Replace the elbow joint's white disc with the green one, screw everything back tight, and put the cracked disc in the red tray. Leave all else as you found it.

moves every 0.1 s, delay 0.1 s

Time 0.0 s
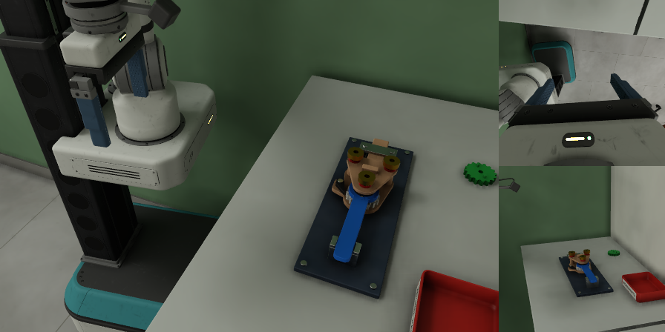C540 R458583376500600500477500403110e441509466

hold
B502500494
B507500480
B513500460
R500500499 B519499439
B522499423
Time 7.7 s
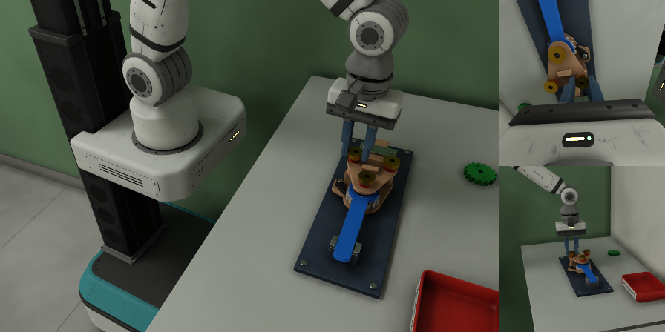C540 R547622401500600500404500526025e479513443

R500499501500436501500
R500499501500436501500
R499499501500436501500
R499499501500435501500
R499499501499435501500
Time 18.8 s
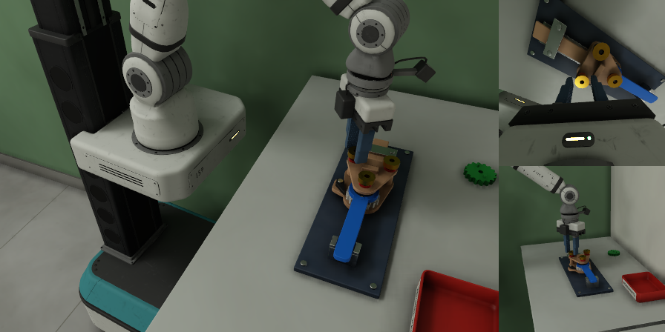C540 R547621402500600500497500400034e479513443

R500500500500564500500
R500499500500565500500
R500499500500565500500
R500500500500564499500
R500500500500564499500
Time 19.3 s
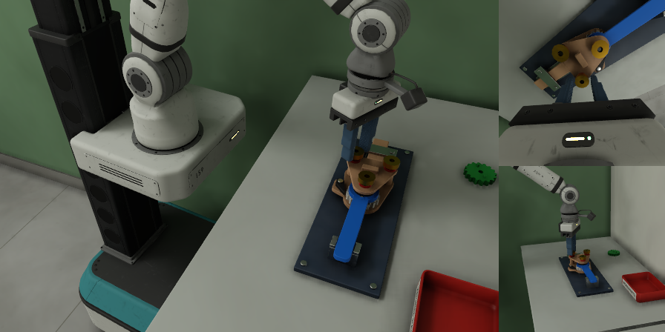C540 R547621402500600500409500459034e479513443

R500500500500564500500
R500500500500565500500
R500500500500565500500
R499499500500564499500
R500499500500564499500
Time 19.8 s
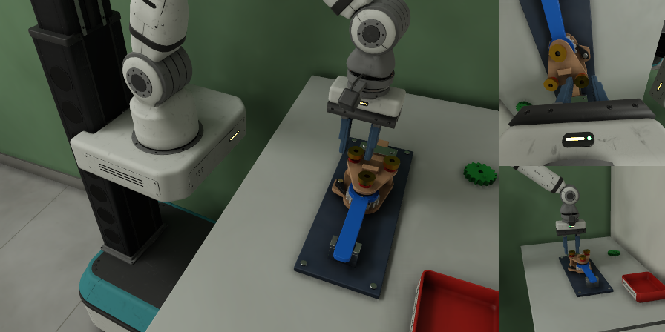C540 R547621402500600500423500564034e479513443

R500500500500564500500
R500500500500555500500
R500500500500539500500
R500500500500522500466
R500500500500509500500
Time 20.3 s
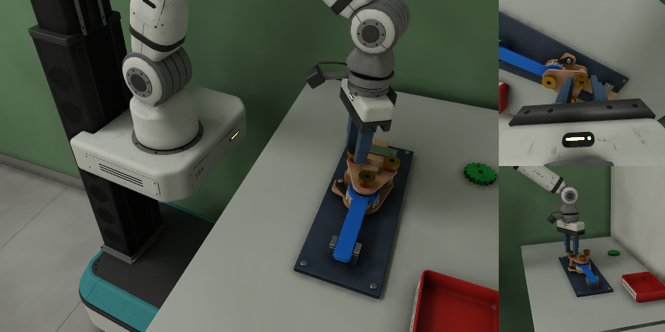C540 R547621402500600500493500600032e479513443

hold
hold
hold
hold
R500499501500486500500
R500499501500463500500
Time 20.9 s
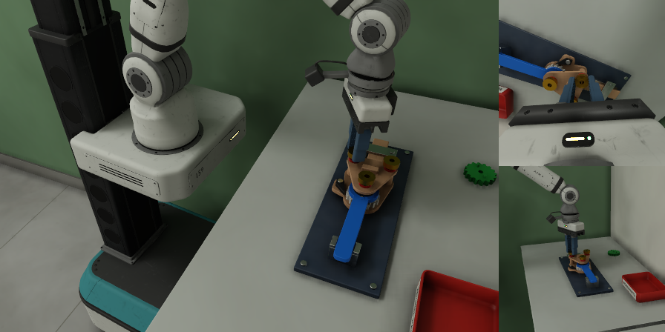C540 R547622402500600500494500600025e479513443

R500499501500444500500
R500499501500437500500
R500499501500435500500
R500499501500435500500
R500499501500435500500
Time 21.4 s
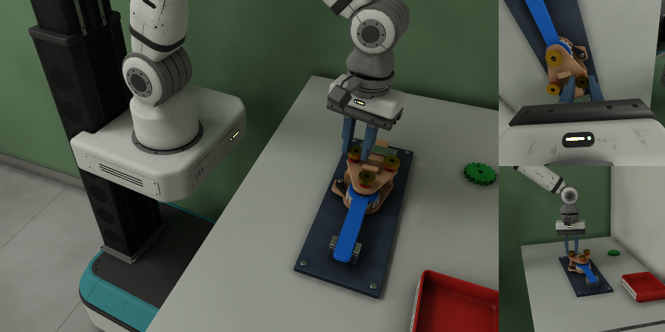C540 R547621402500600500409500541025e479513443

R500499501500435500500
R500499501500435500500
R500499501500436500500
R500499501500436500500
R500499501500435501500
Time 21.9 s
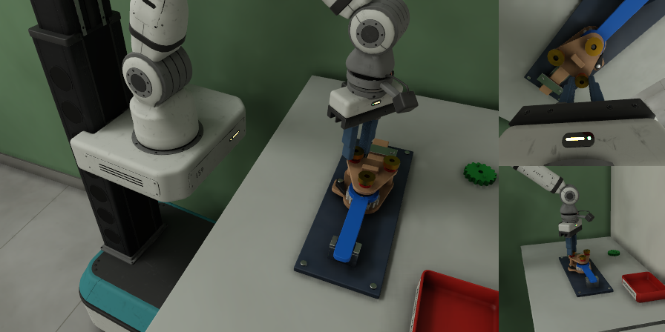C540 R547621402500600500423501436025e479513443

R500499501500435501500
R500499501500435500500
R500499501500435500500
R500499501500435500500
R500499500500436500500
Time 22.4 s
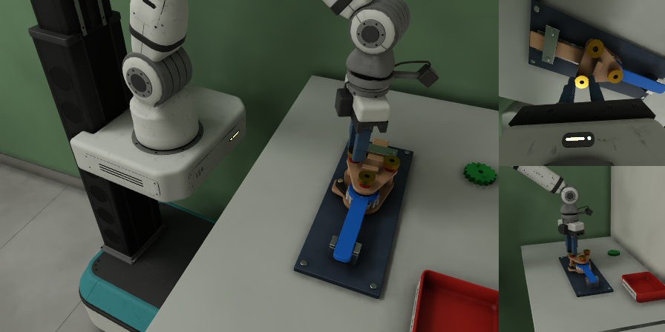C540 R547621402500600501514501401025e479513443

R500499500500436500500
R500499500499435500500
R500499501499435500500
R500499501500435500500
R500499501500436500500
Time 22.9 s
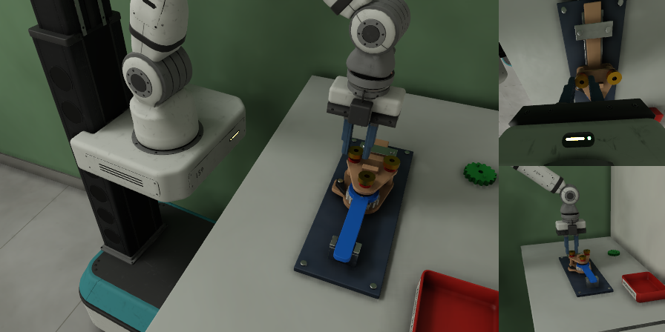C540 R547621402500600500598500480025e479513443

R500499501500436500500
R500499501500436500500
R500499501500444500500
R500499501500461500500
R500499501500479500500
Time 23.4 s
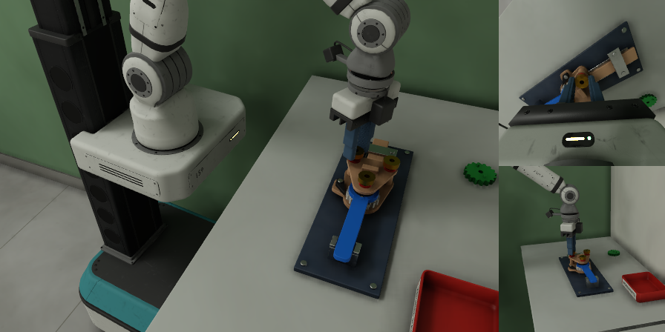C540 R547621402500600500572500569025e479513443

R500499501500491500500
hold
hold
R500499501500501500510
R500499501500501500509
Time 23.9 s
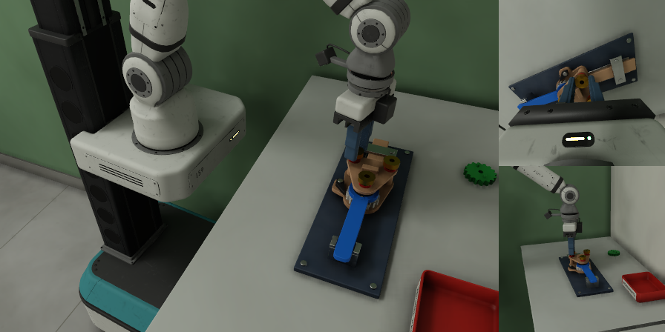C540 R547621402500600500566500575025e479513443

hold
hold
R500500499500504500500
R500500499500525500500
R499500500500548500500
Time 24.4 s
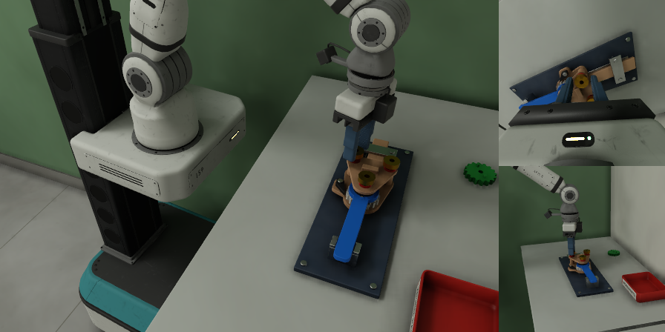C540 R547621402500600500575500566034e479513443

R499500500500561500500
R500500500500564500500
R500500500500565500500
R500500500500565500500
R500500500500564500500
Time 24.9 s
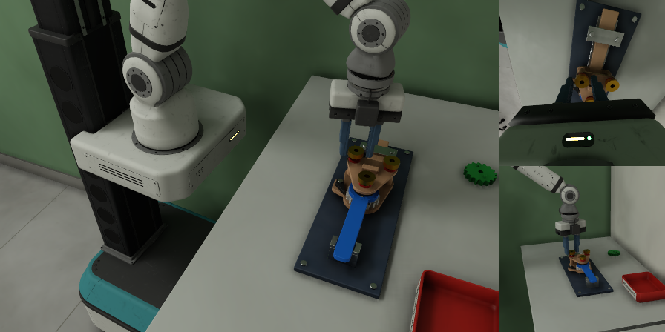C540 R547621402500600500597500474034e479513443

R500500500500564500500
R500500500500564500500
R500499500500565500500
R500499500500565500500
R500500500500564500500
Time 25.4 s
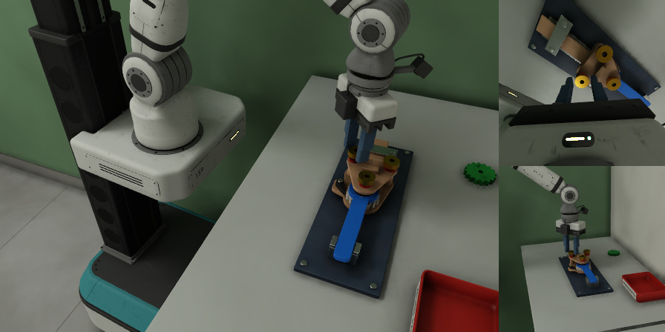C540 R547621402500600500519500402034e479513443

R500500500500564500500
R500500500500564500500
R500500500500565500500
R500500500500565500500
R500500500500565500500
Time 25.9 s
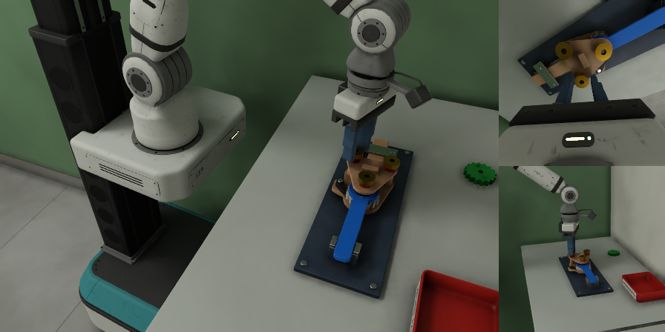C540 R547621402500600500420500440034e479513443

R500500500500564499500
R500499500500564499500
R500499500500562500500
R500500500500553500500
R500500501500541500466
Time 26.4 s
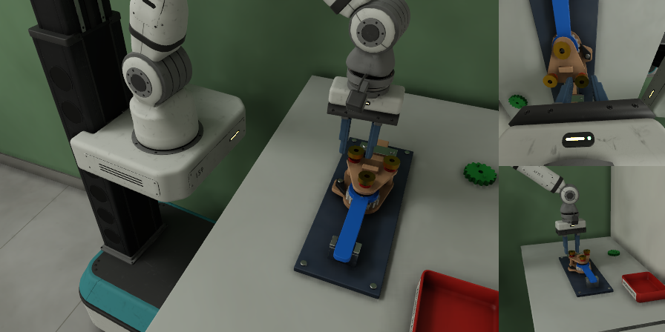C540 R547621402500600500413500550034e479513443

R499500501500523500500
R500500500500509500500
hold
hold
hold
R499500500500496500500
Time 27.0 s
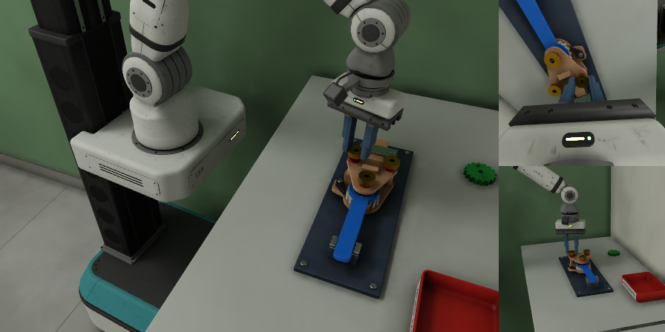C540 R547621402500600500426500567025e479513443

R499500500500475500500
R499500500500452500500
R499500500500438500500
R500500500500436500500
R500500500500436500500
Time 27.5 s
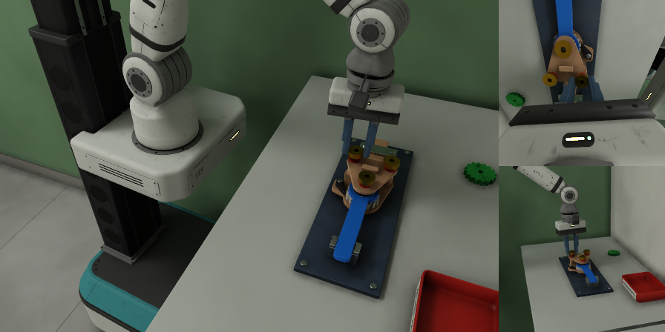C540 R547621402500600500402500519025e479513443

R500500500500435500500
R500500500500435500500
R500500500499436500500
R500500500499436500500
R500500500500435500500
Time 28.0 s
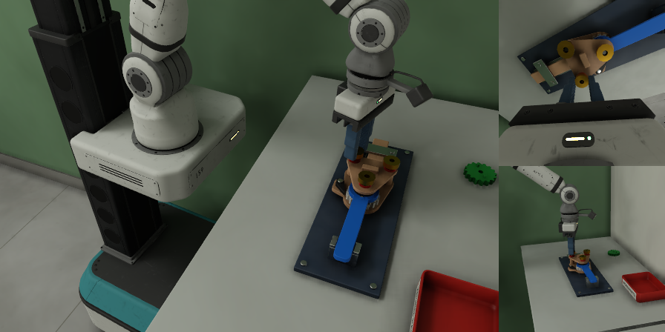C540 R547621402500600500449500414025e478513443

R500500500500435501500
R500500500499435500500
R500500501499436500500
R500500501500436500500
R500500501500435500500
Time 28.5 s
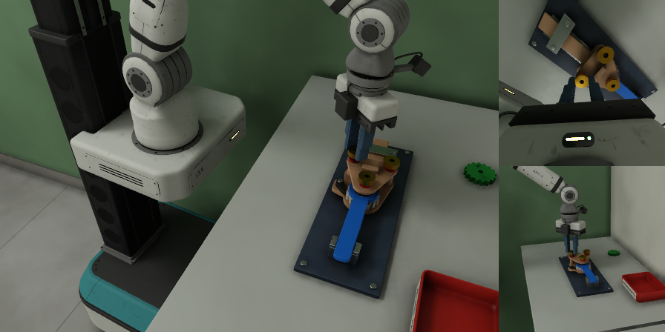C540 R547621402500600501545500411025e479513443

R500500501499435500500
R500500501499435500500
R500500501500436500500
R500500501500436500500
R500500501500437500500
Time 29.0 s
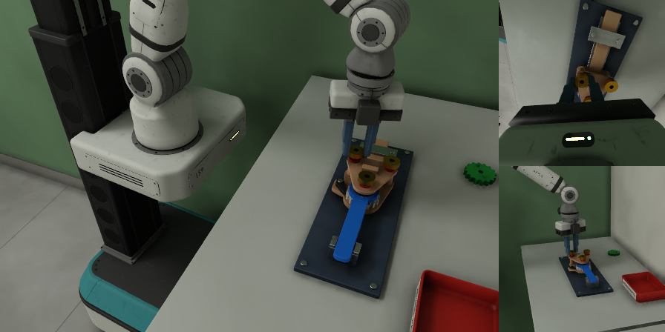C540 R547621402500600500599500513025e479513443

R500500501500446500500
R499500501500459500500
R499500501500477500500
hold
hold
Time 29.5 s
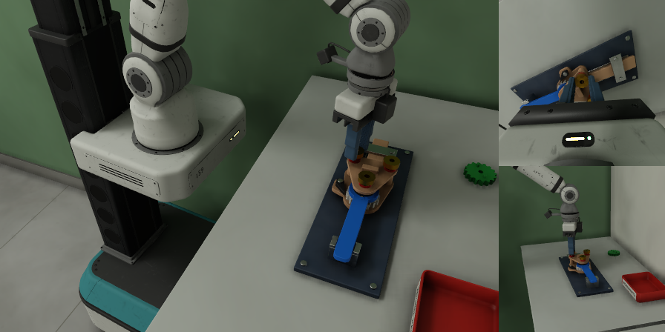C540 R547621402500600500567499574025e479513443

hold
R499500501500500500510
R499500501500500500509
hold
hold
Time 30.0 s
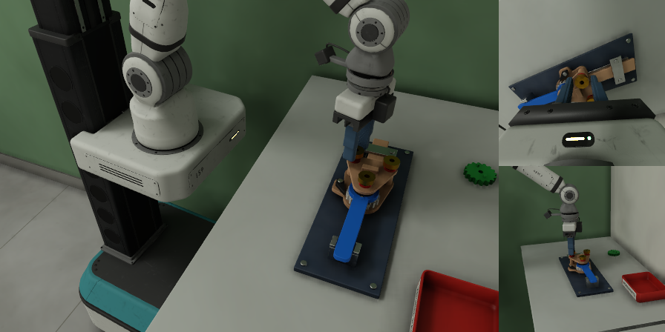C540 R547621402500600500566499575034e478513443

R500500500500514500500
R500500500500538500500
R500500500500556500500
R500500500500563500500
R500500500500564500500
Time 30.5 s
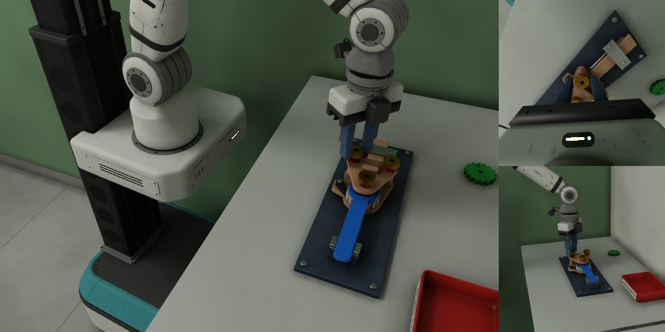C540 R547621402500600500595500530034e478513443

R500500500500565500500
R500500500500565500500
R500499500500564500500
R500499500500564500500
R500500500500564500500
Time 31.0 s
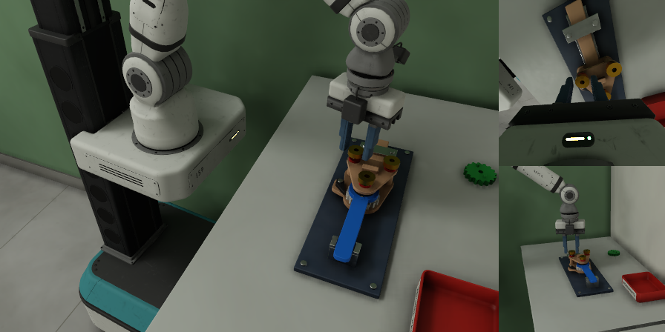C540 R547621402500600500560500420034e479513443

R500500500500565500500
R500500500500565500500
R500500500500565499500
R500500500500564499500
R500500500500564500500
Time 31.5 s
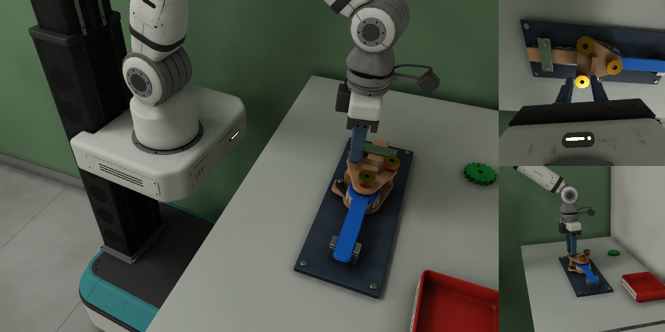C540 R547621402500600500454500411034e478513443

R500500500500564500500
R500500500500565500500
R500499500500565499500
R500499500500564499500
R500500500500564500500
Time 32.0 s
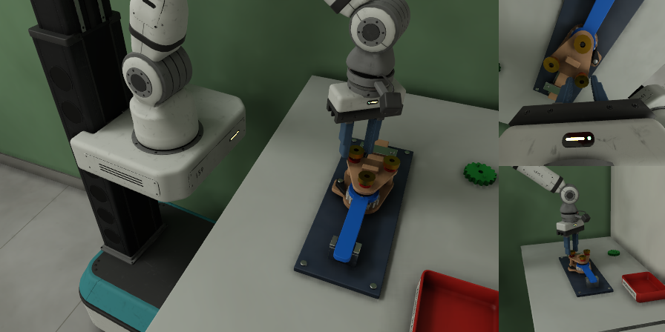C540 R547621402500600500400500491034e479513443

R500500500500558500500
R500500500500548500500
R500500500500532499466
R500500500500515499500
R500500500500504500500
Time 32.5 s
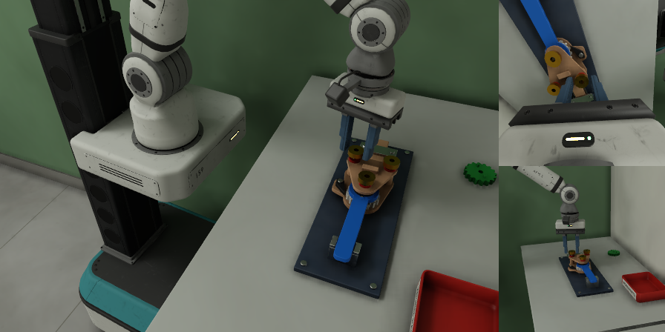C540 R547621402500600500425500566034e479513443

hold
hold
hold
R499499500500487500500
R499499500500463500500
R499499500500444500500
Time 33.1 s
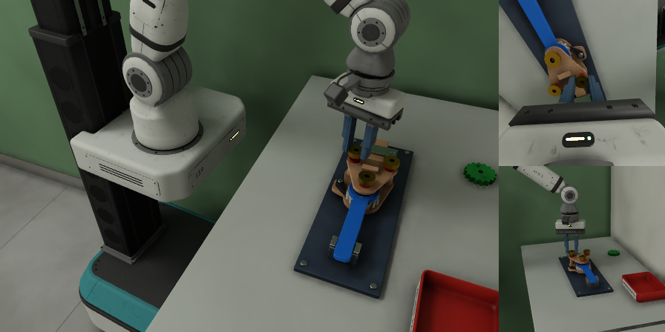C540 R547621402500600500422500563025e479513443

R500499500500436501500
R500499500500436501500
R500499500500435500500
R500499500500435500500
R500499500500435501500
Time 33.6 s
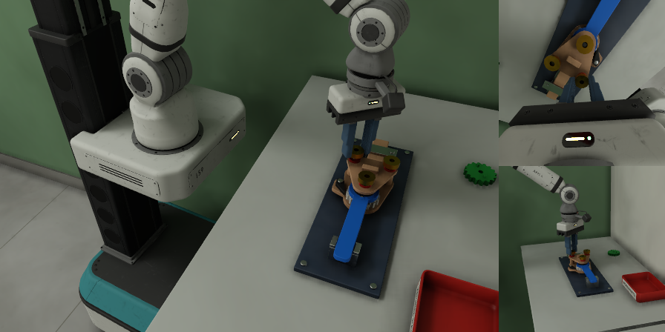C540 R547621402501600500411501454025e478513443

R500499500500436501500
R500499500500436500500
R500499500499436500500
R500499500499435500500
R500499501500435500500
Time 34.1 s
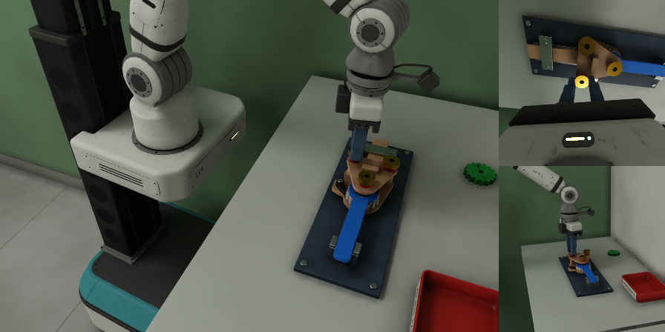C540 R547621402500600500491501400025e479513443

R500498501499435500500
R500498501499436500500
R500498501500436500500
R500497501500436500500
R500497501500435500500
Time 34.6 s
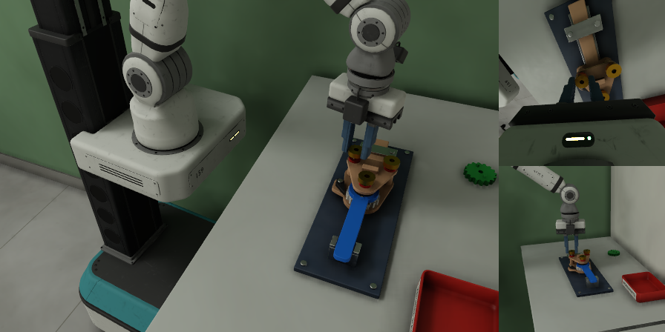C540 R547621402500600500586500448025e479513443

R500496501500440500500
R500496501500449500500
R499497500500464500500
R500500500500482500500
hold
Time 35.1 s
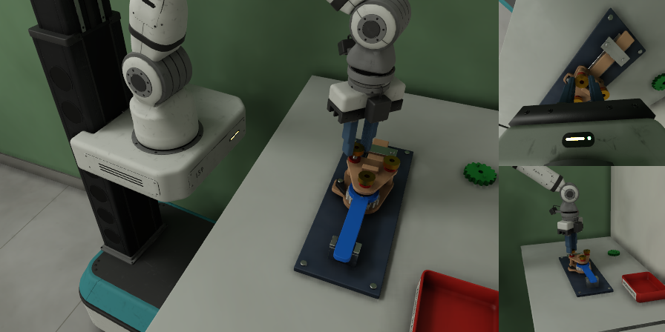C540 R547620402500600500591500541025e478513444

hold
hold
hold
hold
R499496500500510500500
R499492501500522500500
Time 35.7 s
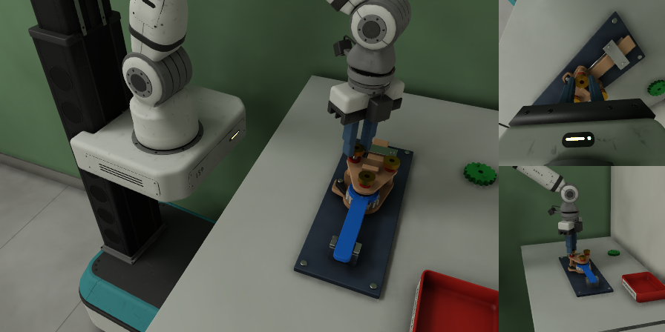C540 R547620402500600500592500538025e478513444

R497493505500536500500
R494497511500545500500
R487500522500550500500
R481500532500551500500
R477502537500551500500
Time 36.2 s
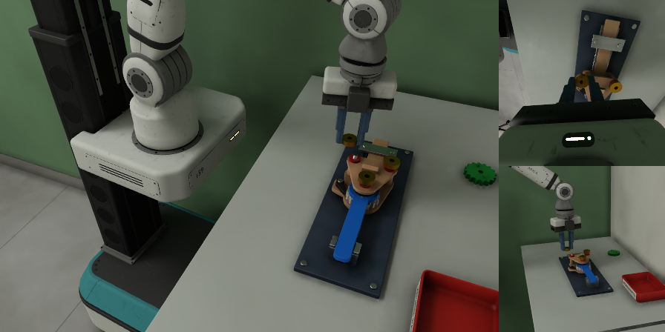C540 R543618408500600500596500473025e474512447

R478506536500552500500
R483517528501552500500
R489529518501552500500
R495539508501552500500
R499541503500550500500
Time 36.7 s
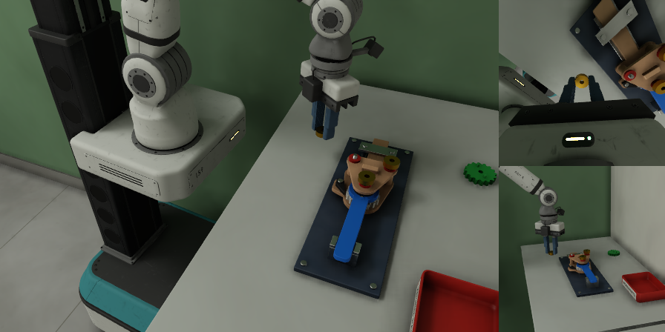C540 R535628422500600500531500405025e469510452

R500533500500542500500
R500522500500531500500
R500510500500517499500
hold
R500501500500501500500
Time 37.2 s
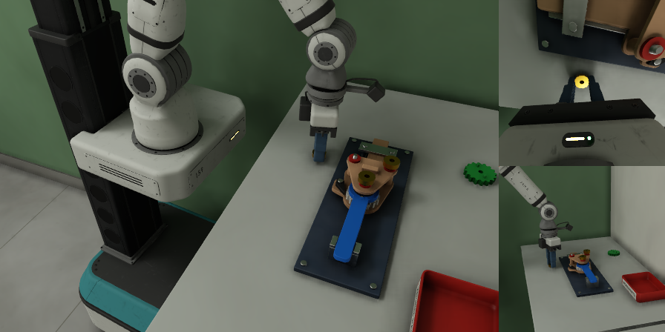C540 R535638422500600500485500401025e476512449

hold
hold
R500500500
hold
R500499500
hold
hold
R501500500500500500516
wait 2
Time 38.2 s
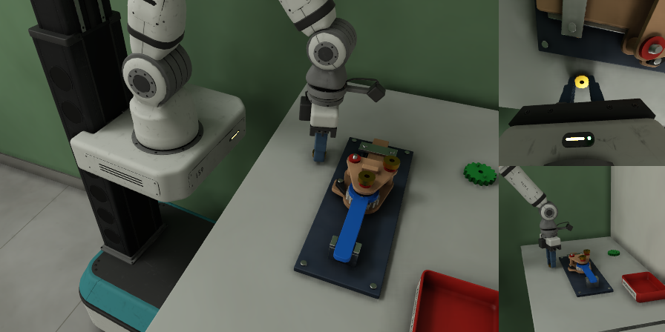C540 R535638422500600500484500401033e476512449

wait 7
R499500500
hold
hold
hold
R500491500500512500500
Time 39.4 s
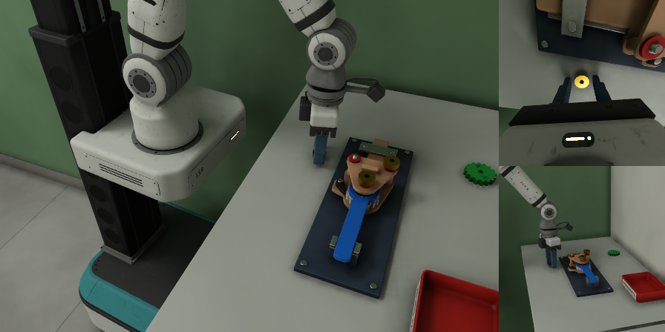C540 R535638422500600500484500401041e476512449

R501480499500526500500
R504465495500542499500
R509456490500554500500
R519458480500560500500
R529468472500562500500
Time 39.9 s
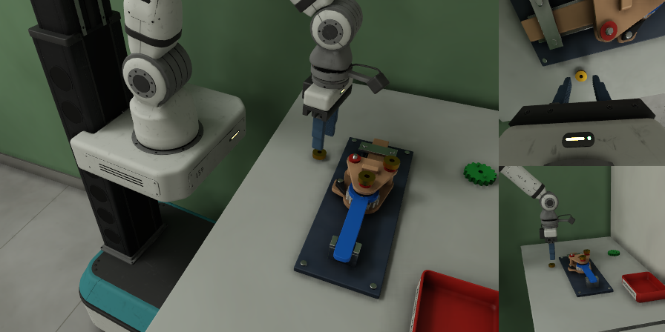C540 R537624419500600500429500429041e469510451

R537483464500562500500
R540493461500562500500
R538499462500562500500
R534501466500562499500
R525500475500562499500
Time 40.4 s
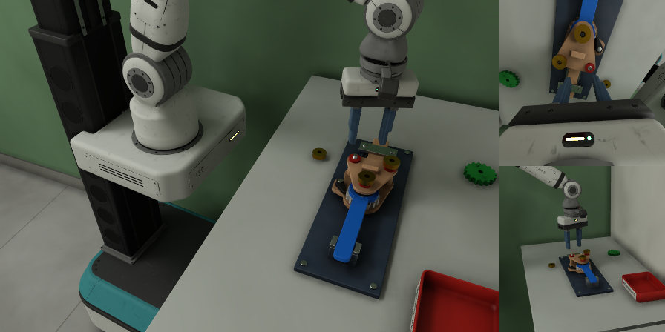C540 R555617402499600500404499528041e485515441

R516501484500562499500
R508503493499562500500
R503506498499560500500
R500510500500550500500
R499512500500537499500
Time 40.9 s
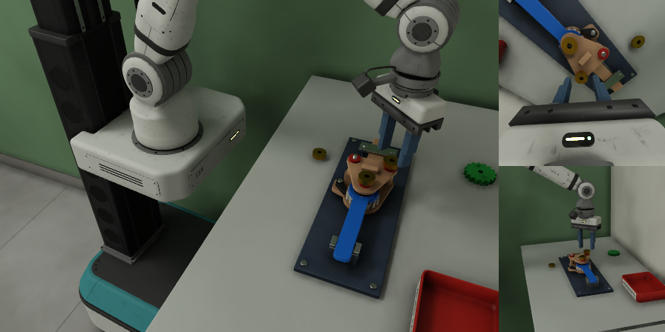C540 R561619396500600500477500597041e490518438

R499509500500520500500
hold
R500500500500501500500
hold
hold
hold
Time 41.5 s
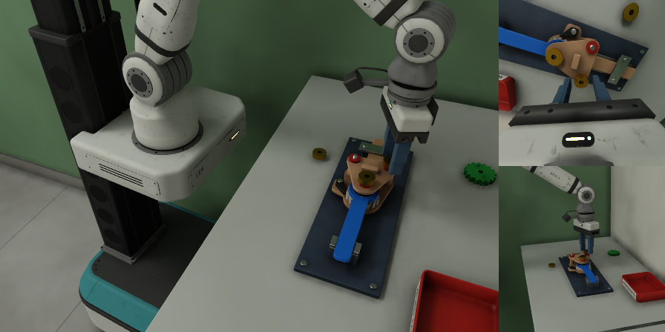C540 R561622396500600500502500600041e490518437

R500500499500500500460
hold
hold
hold
hold
hold
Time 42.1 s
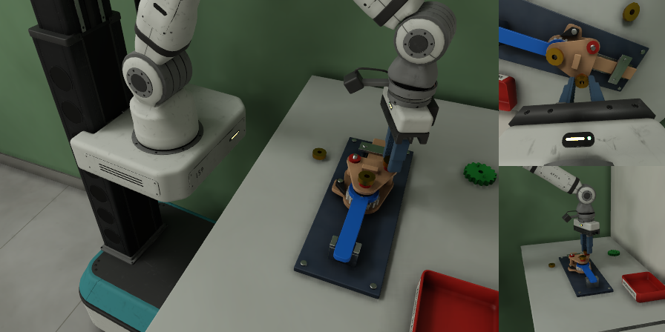C540 R561622395500600501502499600025e490519437

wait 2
R500499500499475500500
R500499500499450500500
R500499500500436500500
R500499500500436500500
R500499500500436500500
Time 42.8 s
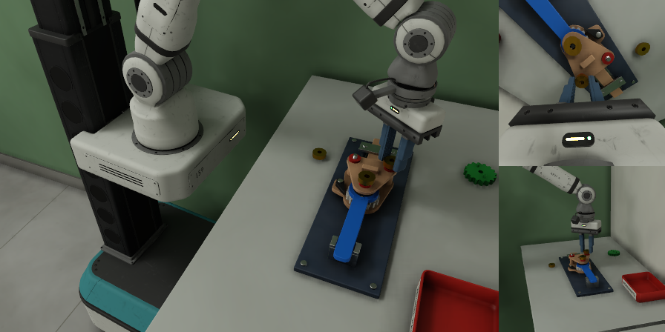C540 R561622395500600500432500574025e490518437

R500499500500436500500
R500499500500435500500
R500499500500435500500
R500499500500435500500
R500499500500436500500
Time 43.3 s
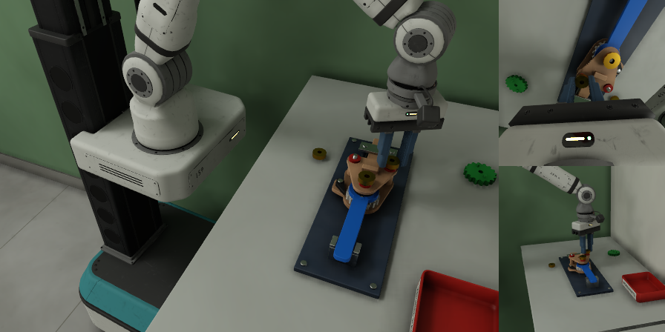C540 R561622395500600500402500482025e490518437

R500499500500436500500
R500499500500436500500
R500499500499435500500
R500499500499435500500
R500499500500435500500
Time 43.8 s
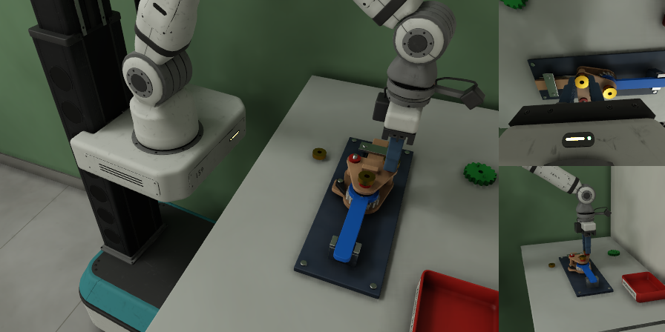C540 R561622395500600500483500401025e490518437

R500499500499436500500
R500499500499436500500
R500499500499435500500
R500499500499435500500
R500499500499435500500
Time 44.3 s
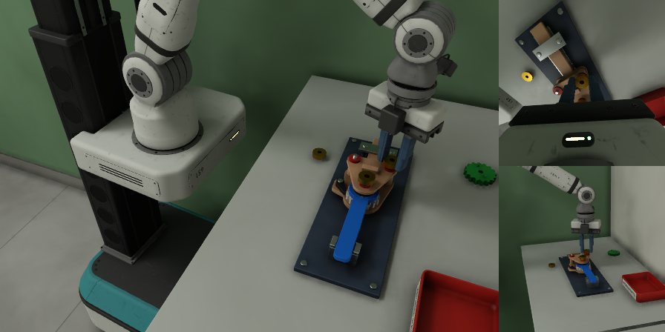C540 R561622395500600501581500442025e490518437

R500499500499436500500
R500499500499436500500
R500499500499435500500
R500499500499437500500
R500499500500448500500
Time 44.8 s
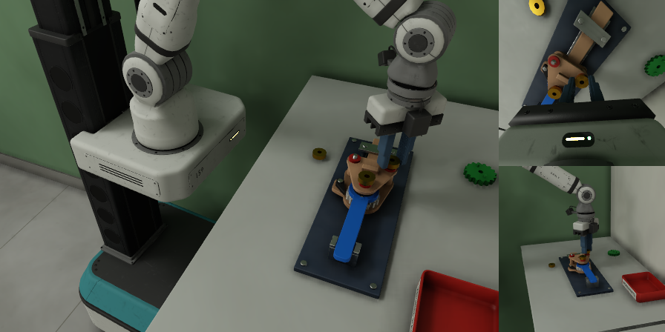C540 R561622395500600500588500547025e490518437

R500499500500461500500
R500499500500478500500
hold
hold
hold
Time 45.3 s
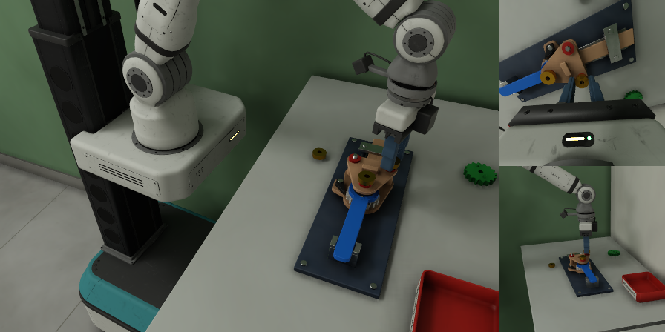C540 R561622395500600500566500576025e490518437

R500499500500500500510
R500499500500500500509
hold
hold
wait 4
R500500500500513500500
